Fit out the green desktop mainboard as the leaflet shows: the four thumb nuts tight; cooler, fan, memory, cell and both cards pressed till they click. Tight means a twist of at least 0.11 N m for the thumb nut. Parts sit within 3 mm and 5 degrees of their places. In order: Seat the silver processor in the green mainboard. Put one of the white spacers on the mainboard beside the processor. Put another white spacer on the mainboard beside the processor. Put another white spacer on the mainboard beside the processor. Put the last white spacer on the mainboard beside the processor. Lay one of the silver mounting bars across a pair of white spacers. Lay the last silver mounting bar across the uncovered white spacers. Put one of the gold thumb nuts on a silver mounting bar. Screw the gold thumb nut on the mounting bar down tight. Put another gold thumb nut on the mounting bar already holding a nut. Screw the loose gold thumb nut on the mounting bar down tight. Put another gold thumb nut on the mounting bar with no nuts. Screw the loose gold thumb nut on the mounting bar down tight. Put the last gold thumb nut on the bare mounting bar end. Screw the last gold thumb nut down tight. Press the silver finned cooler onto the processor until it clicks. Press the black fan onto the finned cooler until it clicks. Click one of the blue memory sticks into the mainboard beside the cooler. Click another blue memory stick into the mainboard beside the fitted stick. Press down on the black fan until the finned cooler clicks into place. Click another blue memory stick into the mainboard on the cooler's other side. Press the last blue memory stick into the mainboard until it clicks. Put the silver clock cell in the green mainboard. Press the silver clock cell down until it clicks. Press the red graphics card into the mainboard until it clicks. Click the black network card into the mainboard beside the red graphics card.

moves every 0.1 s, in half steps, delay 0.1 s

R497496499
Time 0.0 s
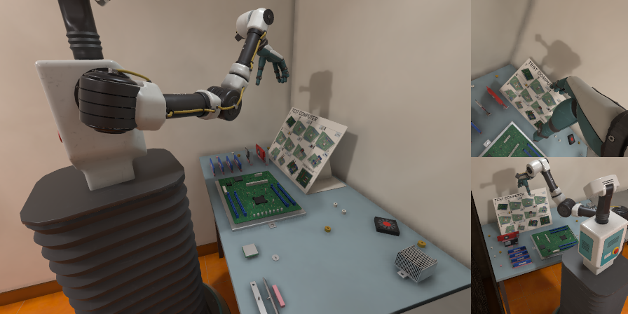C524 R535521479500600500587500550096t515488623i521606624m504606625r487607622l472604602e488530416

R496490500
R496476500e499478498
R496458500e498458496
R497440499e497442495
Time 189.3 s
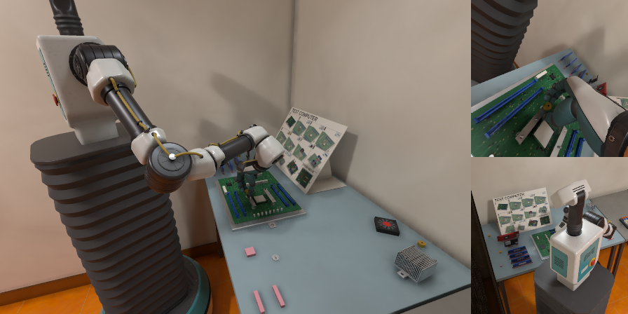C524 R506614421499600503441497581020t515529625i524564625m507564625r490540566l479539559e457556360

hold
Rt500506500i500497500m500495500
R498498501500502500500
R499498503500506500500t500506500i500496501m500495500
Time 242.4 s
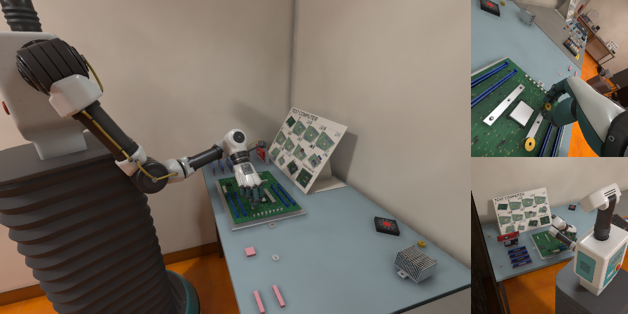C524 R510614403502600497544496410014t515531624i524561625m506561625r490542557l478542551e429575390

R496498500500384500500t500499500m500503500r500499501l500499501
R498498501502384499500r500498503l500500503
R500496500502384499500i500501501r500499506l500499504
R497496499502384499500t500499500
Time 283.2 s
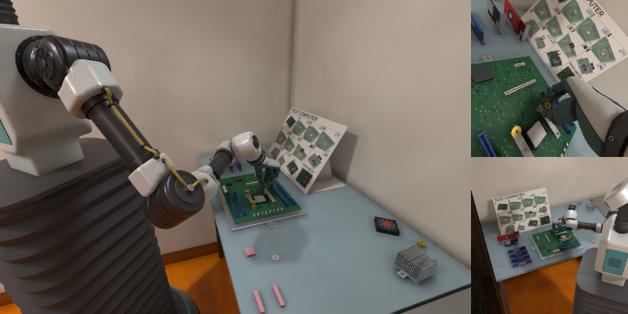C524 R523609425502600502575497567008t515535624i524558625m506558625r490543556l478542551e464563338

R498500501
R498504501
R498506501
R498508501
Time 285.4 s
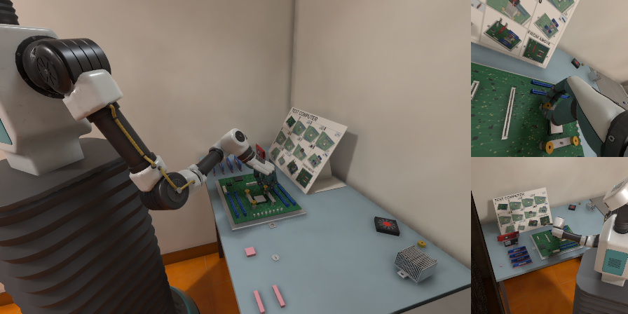C524 R523613426503600499596497472008t515535624i524558625m506558625r490543556l478542551e449576369

R499496503499612498500
R501496502497604499500t501511497i498494498m500495498
R500496500498568501500t501504499i499498499m500498499
R498496501498520501500t500499500i500501500m500501500
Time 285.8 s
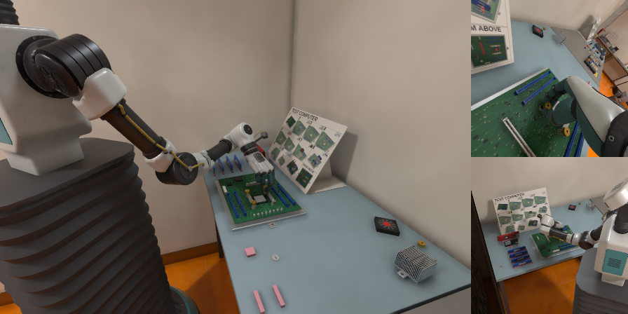C524 R524613426502600497552497415008t514535624i524558625m506559625r490543556l478542551e453569390

R497498499500460500500t501497500i501503500m500503500
R496498497502414499500t501495500i500505500m500504500
R496496497502390499500i500504500
R498494496500384500500m500502500
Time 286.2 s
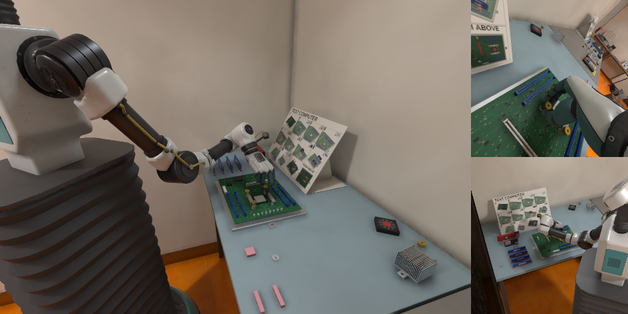C524 R524614426502600497564497424015t514532624i524561625m506562626r490543556l478542551e452571387

R497496499500384500500r500499502l500498503
R498498496500382500500i500501500r500498506
R499498498502382499500r500499504l501498506
R499496498502382499500l501500504
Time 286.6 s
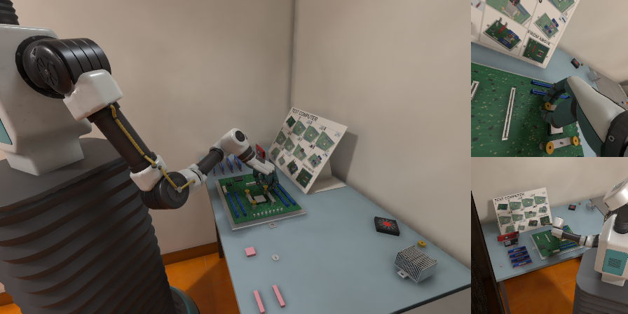C524 R523614426503600499599497491020t515529624i524564625m506564626r490541559l478540553e449576364

R497496499503382501500r500500502l501500502
R497496499501386502500l500500502
R500496500501396502500r500500502
R501496502503408501500r500500502l500500502
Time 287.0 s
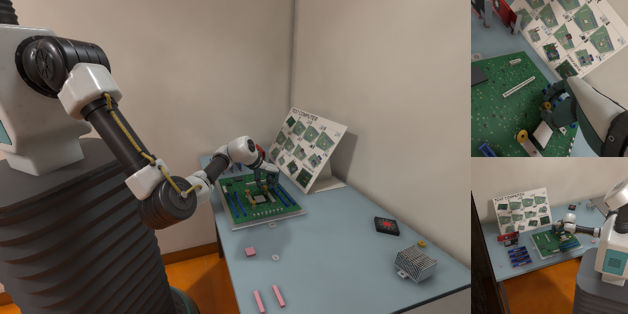C524 R523614425503600501577497564020t515529624i524564625m506564626r490541562l479540557e461566340

R501496502503416501500r500500502
R502496499501420502500r500500502
R502496499499422503500l501499501
R502496499499422503500r500499501
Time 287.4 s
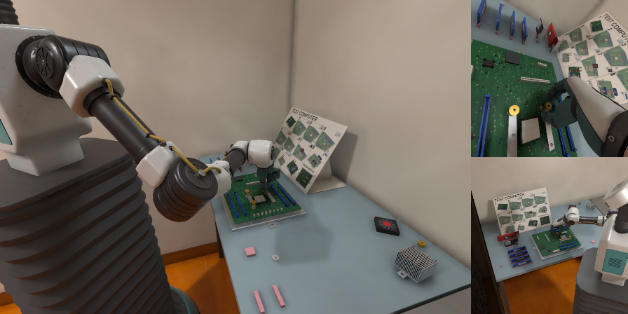C524 R523614425502600503527497596020t515529624i524564625m506564626r490541565l478540559e473554334

R501496502501420502500r500499501
R501494502501418502500
R501494502501412502500
R501494502499402503500
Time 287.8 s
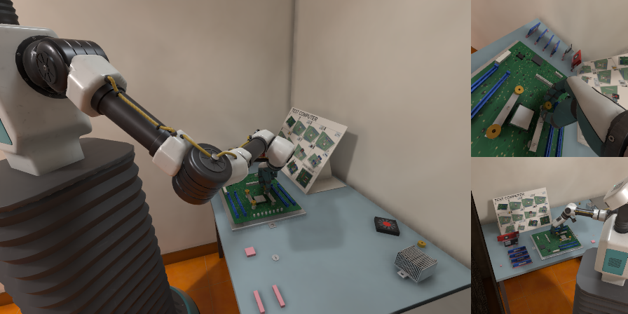C524 R524614425500600503475497597020t515529624i524564625m506564626r490540566l479539560e480551343

R497494504499408503500
R495494504499442503500
hold
hold
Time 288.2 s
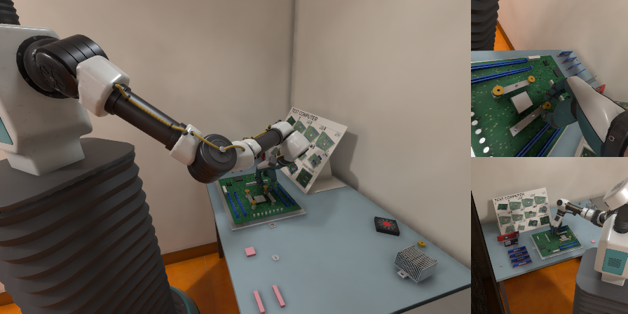C524 R524614426498600503427497569021t515529624i524564625m506564626r490540566l479539560e482553364

hold
hold
hold
R496496502500502500500t500505500i500496500m500494499
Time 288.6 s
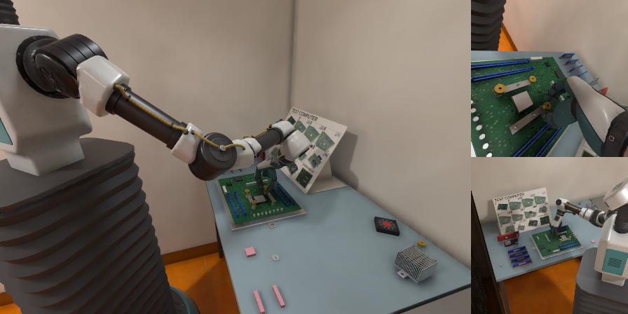C524 R524613425498600502426497568021t515529624i524564625m506564626r490540566l479539560e482553365

R496496500
R495496498500504500500t500505500i499495500m500495500
R496496497500512500500t500499500i499495500
R499496498500548500500i500495500m500501500
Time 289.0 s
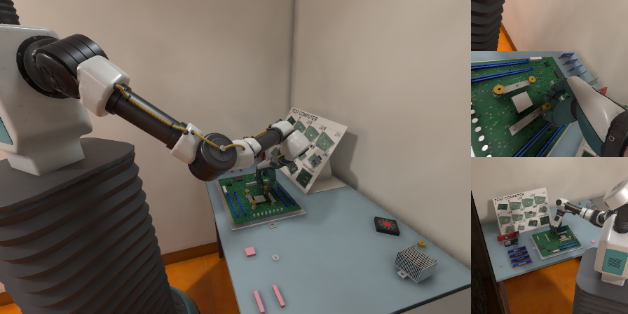C524 R524613426498600502427497569013t514532625i524560625m506560625r490540566l479539560e482553364

R498498496499582498500t501504499i500499500m500498499
R496496495500596500500t501511497i499497498m500495498r500500499l500501498
R496496497502590499500t502516495i498494497m499492497r500500497l500500497
R497496499502584499500t502515495i498492497m499491496l501500497
